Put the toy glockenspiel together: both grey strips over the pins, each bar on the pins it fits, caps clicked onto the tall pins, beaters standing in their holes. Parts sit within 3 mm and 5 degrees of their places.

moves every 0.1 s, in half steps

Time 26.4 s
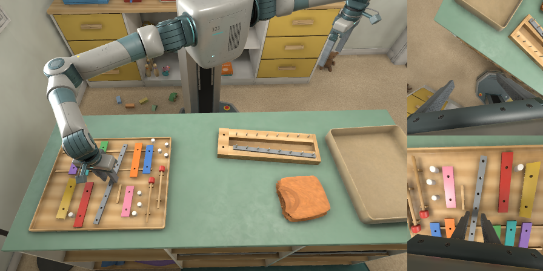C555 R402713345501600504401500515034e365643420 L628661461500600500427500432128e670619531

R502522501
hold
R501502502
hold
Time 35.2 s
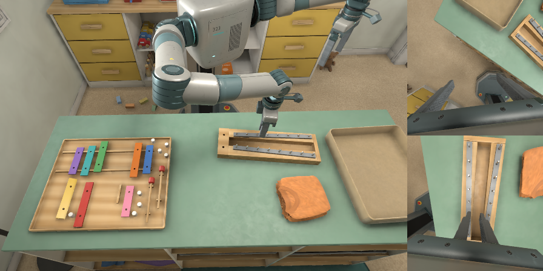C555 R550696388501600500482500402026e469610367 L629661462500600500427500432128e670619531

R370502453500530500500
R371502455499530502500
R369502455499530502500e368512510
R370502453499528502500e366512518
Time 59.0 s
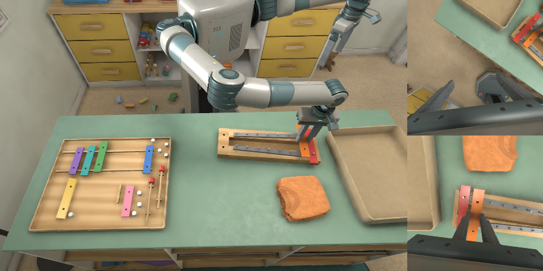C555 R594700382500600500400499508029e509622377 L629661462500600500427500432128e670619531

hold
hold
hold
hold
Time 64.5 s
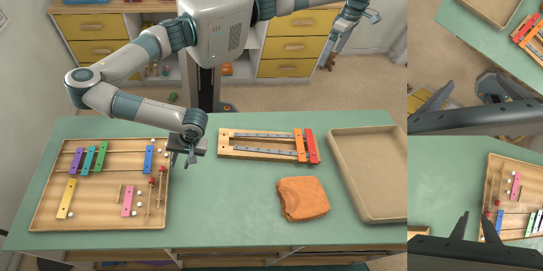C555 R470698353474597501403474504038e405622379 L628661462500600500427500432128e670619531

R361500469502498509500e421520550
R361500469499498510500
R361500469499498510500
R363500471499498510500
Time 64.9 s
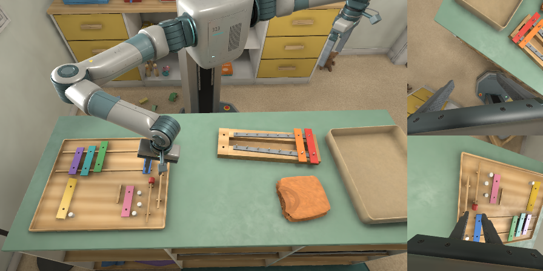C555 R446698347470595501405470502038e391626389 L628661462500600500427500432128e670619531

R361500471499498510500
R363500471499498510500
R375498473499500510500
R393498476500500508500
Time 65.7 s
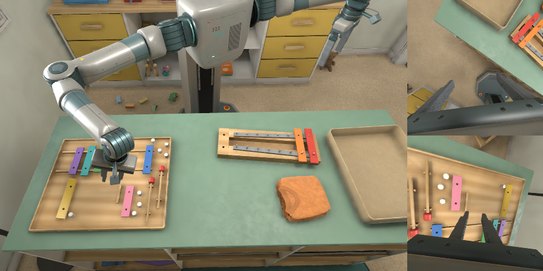C555 R408699339462592500408462501038e377634402 L628660462500600500427500432128e670619531

hold
hold
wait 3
R501496502
R503496505
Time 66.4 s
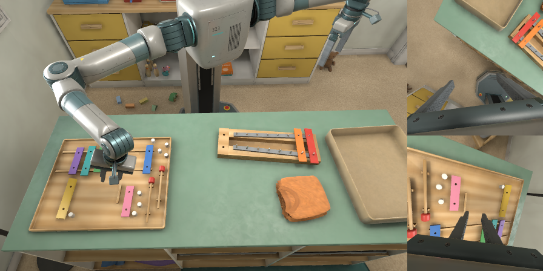C555 R408699338461592500408461501038e377634402 L628661462500600500427500432128e670619531

hold
hold
R501498502
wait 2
R504498499 B500500499
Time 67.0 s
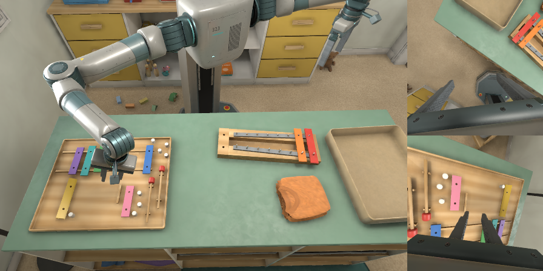C555 R408699339461592500408461501038e377634402 L628661462500600500427500432128e670619531

R514498494500498500500 B500500495
R527498487500496500500 B500500490
R541498480500494500500e527476472 B500500486
R550498477500492500500e536476462 B500500483
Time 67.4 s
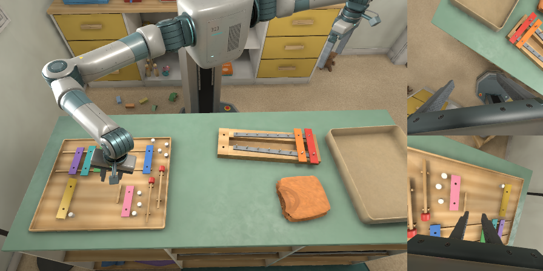C555 R407699339461592500408461501038e377632402 L627660458500600500425500434128e670619527

R555496474500490500500e538474461 B500500480
R558496473500490500500 B500500480
R553498474500492500500 B500500482
R546498478499492498500 B500500485
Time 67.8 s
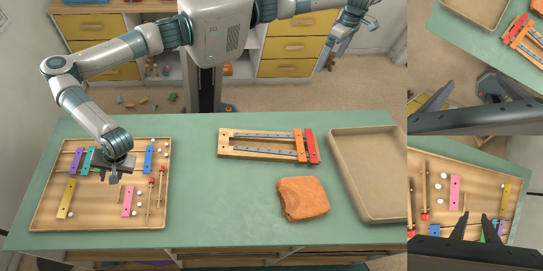C555 R407699339461592501408461501038e377628402 L623661451500600500422500438128e670619518

R533498485 B500500489
R519496493
R509496498
hold
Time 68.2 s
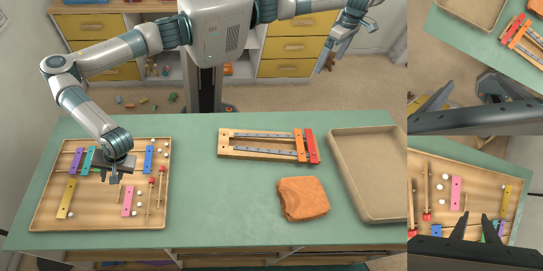C555 R408699339462592500408462501038e377627402 L622660449500600500421500439128e670619515

hold
hold
R482498499499500496500
R458498494501500490462
R425500487499500481500
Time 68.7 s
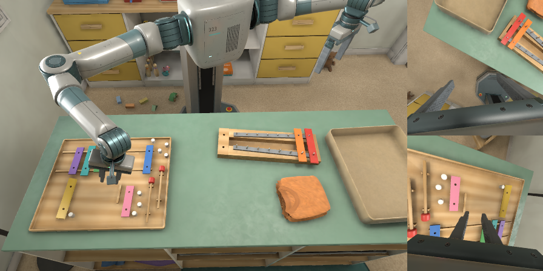C555 R407699338463593500407463501038e376628403 L623661449500600500421500439128e670619515

R399500482501498475500
R384500477499498473500
R376500477500498471500
R374500477498498470500
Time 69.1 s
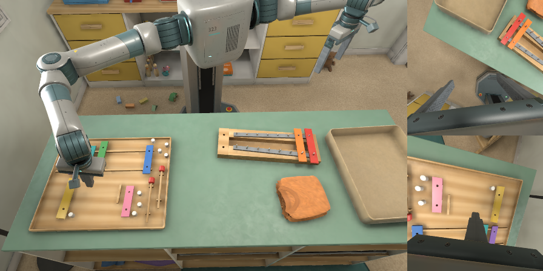C555 R387699334479598500402479500000e368632412 L622660450500600500421500439128e670619515

R374502477498498470500
R382514477497498472500
R395530481498498477500
R429544488500498485500
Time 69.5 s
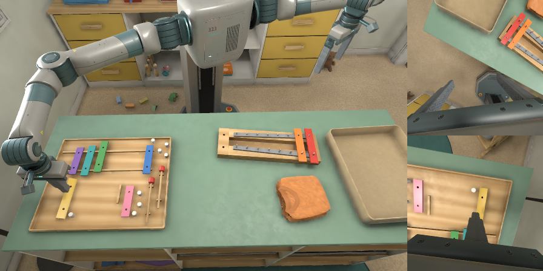C555 R367702330497600500400497499000e366634415 L622660450500600500421500439128e670619515

R462548493500500494500
R490534499
hold
hold
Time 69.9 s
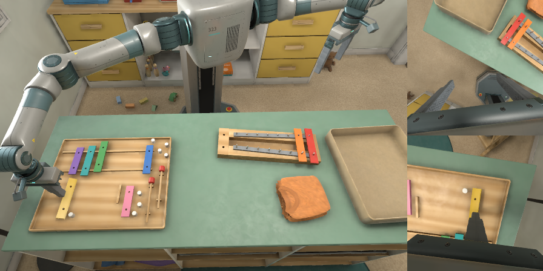C555 R362708329500600500400500499000e367635414 L622661449500600500421500439128e670619515

hold
hold
R499510502
R499522502499500498500
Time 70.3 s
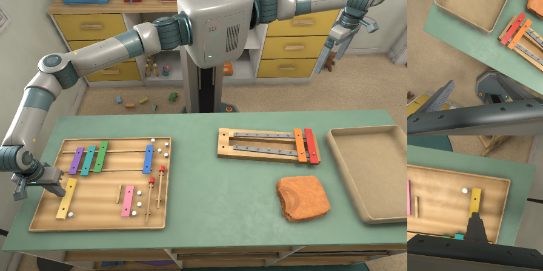C555 R362709329500600500400500499000e367635414 L622660449500600500421500439128e670619515

R498528501
R496524501
R495516503
R495510503
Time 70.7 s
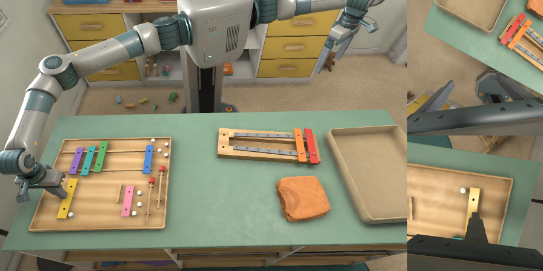C555 R361713329501600500400501499000e367636414 L622660449500600500421500439128e670619515

R495504503
R493502502
R491502502
R491502502
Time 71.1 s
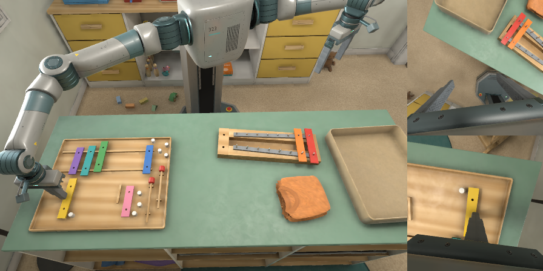C555 R360714329501600500400501499000e367636414 L622661450500600500421500439128e670619515

hold
R495500503
R497492503
R499484504499500502539
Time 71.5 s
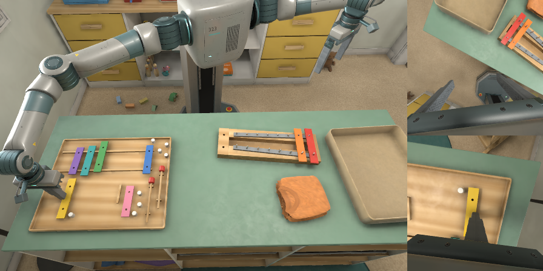C555 R360714329501600500400501499000e367636413 L622661450500600500421500439128e670619515

R508478502499498502500
R514474502e501488498 Le501502498
R514480502500498500500
hold
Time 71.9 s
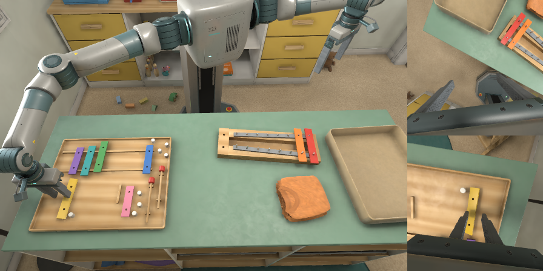C555 R361711329500600500400500498039e367635414 L622660449500600500421500439128e670619515

hold
hold
R501496502
hold
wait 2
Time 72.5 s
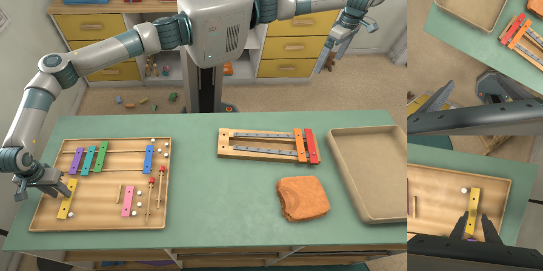C555 R361710329500600500400500498039e367635414 L622660449500600500421500439128e670619515

R505494504500500500461
R510494503
R510498503
R505508504499500502500
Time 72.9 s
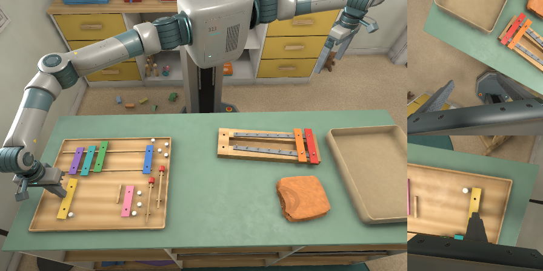C555 R362710329500600500400500498000e367635414 L622660449500600500421500439128e670619515

R503514503
R499516504
R499512502
R498510501
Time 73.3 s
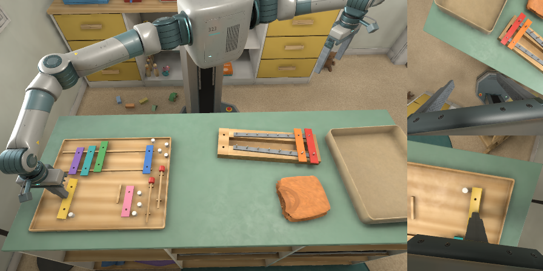C555 R362713329500600500400500498000e367635414 L622660449500600500421500439128e670619515

R498506501
R495506503
R493504502
R491502502
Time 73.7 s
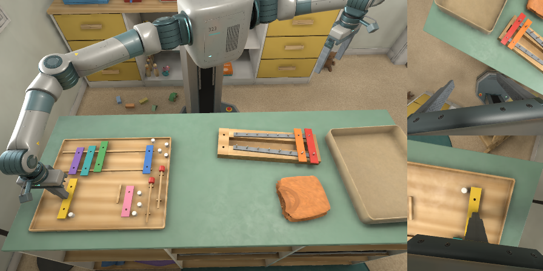C555 R362714329500600500400500498000e367636414 L622660450500600500421500439128e670619515

R487502502
R485502502
hold
hold
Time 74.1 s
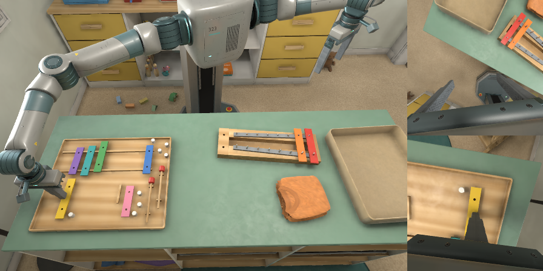C555 R360714329500600500400500498000e367636414 L622661450500600500421500439128e670619515

hold
R495502503
R493502502
R493498502
R495496503
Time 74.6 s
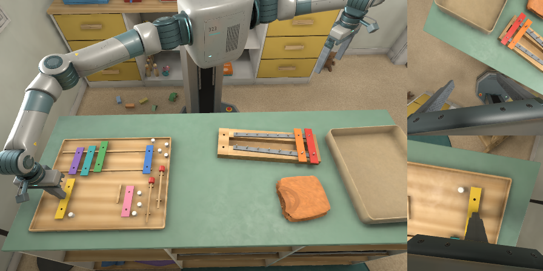C555 R359714329500600500400500498000e367636413 L622661450500600500421500439128e670619515

R498490501
R502482501
R511476497
R519476493500500500539
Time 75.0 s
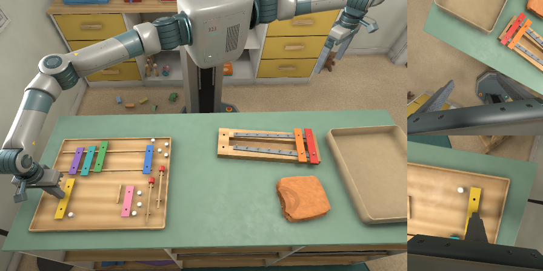C555 R359712329500600500400500498000e367635414 L622660449500600500421500439128e670619515

R517484492
R512490495
hold
R501496502
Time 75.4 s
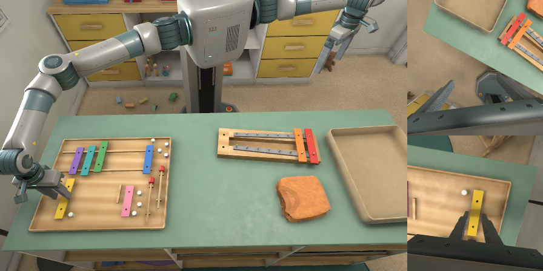C555 R362710328500600500400500498039e368635412 L622660449500600500421500439128e670619515

hold
hold
R501506502
R501518504
R499526504
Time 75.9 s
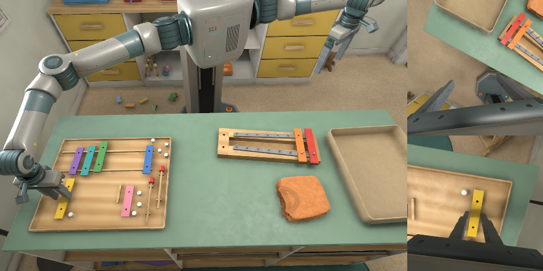C555 R362712328500600500400500498039e368635412 L622660449500600500421500439128e670619515

R499524502
R499516502
hold
hold
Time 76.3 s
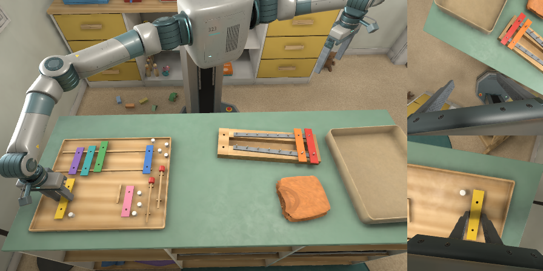C555 R361715328500600500400500498039e368636412 L622660449500600500421500439128e670619515

hold
R501496502500500500484
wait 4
R501496502500500500492
hold
hold
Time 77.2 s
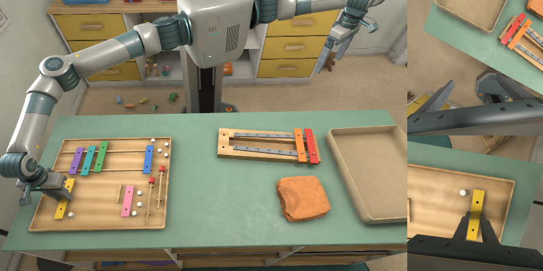C555 R362715328500600500400500498029e368636412 L622660449500600500421500439128e670619515

R501476502
R503454503
R509422505
R523404508
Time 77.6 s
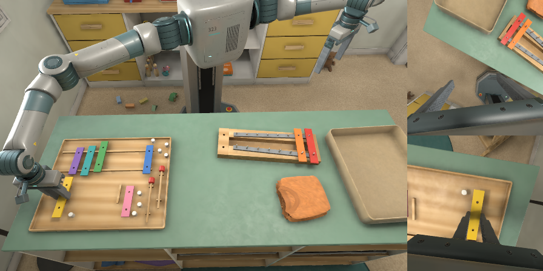C555 R362709328500600500400500498029e368635413 L622660449500600500421500439128e670619515

R554410515
R587430523500502500500
R614458530
R629478537
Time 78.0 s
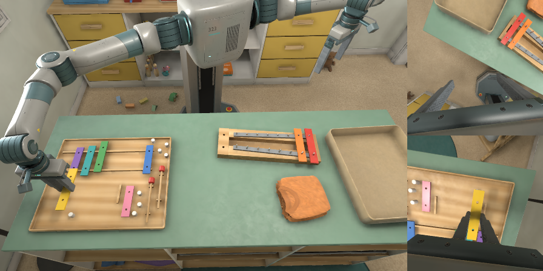C555 R374697331499600500400499499029e366634416 L622660450500600500421500439128e670619515

R635492538501502498500
R637496539e505492495
R639498537e513484485
R639496537501502498500
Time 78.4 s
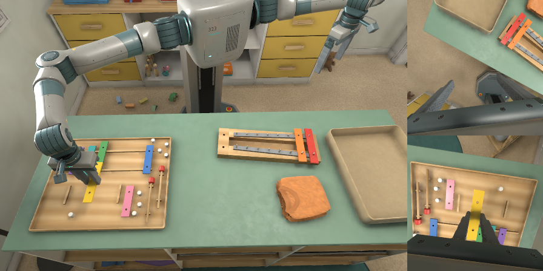C555 R397696336499600499400499500029e366633416 L622660449500600500421500439128e670619515

R639498537
R637496537
R637498537501502498500
R639498537
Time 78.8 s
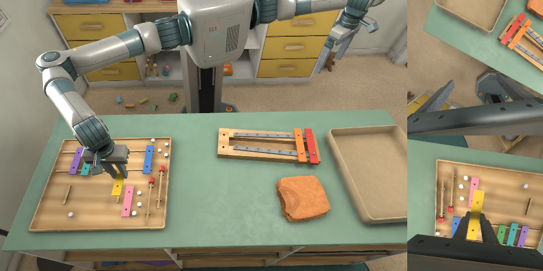C555 R417696341499600499400499500029e369630411 L622660449500600500421500439128e670619515

R639498537
R639496537502502499500e551470444
R637496537e561466438
R635496536e568466436
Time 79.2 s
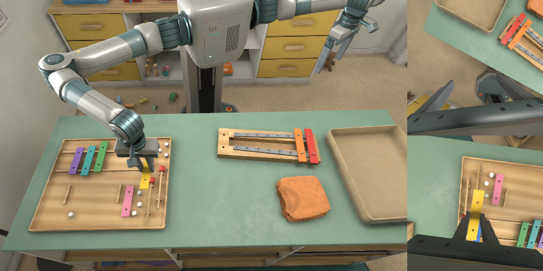C555 R444696348499600500400499502029e378626402 L622660449500600500421500439128e670619515

R635496536501502498500e574470436
R635498536e581472436
R635498536e589470436
R635496536
